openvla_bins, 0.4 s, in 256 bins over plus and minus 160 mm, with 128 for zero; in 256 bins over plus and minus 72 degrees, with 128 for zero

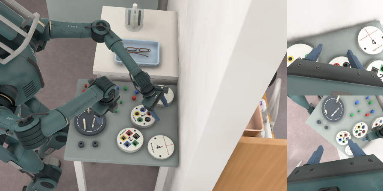R -146 71 1512, -5 49 87, 59 -69 42, 80. L 84 76 1787, 44 70 57, -49 72 -49, 80. Base. Camera 2347, 7 -59 -80

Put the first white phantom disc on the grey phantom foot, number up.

175 146 199 138 148 166 185 91 108 139 131 141 159 185 128 128 128
